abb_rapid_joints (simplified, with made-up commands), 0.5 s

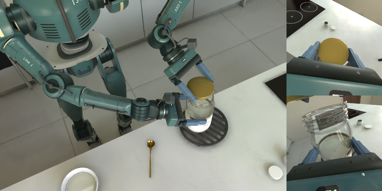R joints 63 -19 -65 35 109 -26 -64, 576 298 111, 29 92 -27, 95 -30 1, 93. L joints 120 52 -122 114 48 -72 93, 571 300 224, 75 32 -58, 38 -93 -2, 85. Torso joints 454. Camera 991 -32 920, -56 18 -81, 42 90 -8
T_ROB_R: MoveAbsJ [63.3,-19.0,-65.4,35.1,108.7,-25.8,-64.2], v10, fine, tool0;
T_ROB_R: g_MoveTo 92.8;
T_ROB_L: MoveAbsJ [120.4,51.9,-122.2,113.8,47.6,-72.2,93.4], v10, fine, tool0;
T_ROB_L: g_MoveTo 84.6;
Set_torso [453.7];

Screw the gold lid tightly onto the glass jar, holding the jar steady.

T_ROB_R: MoveAbsJ [63.3,-19.0,-65.3,35.0,108.7,-25.7,-64.3], v10, fine, tool0;
T_ROB_R: g_MoveTo 82.8;
T_ROB_L: MoveAbsJ [119.7,51.7,-122.4,113.0,47.1,-71.7,93.7], v20, fine, tool0;
T_ROB_L: g_MoveTo 76.8;
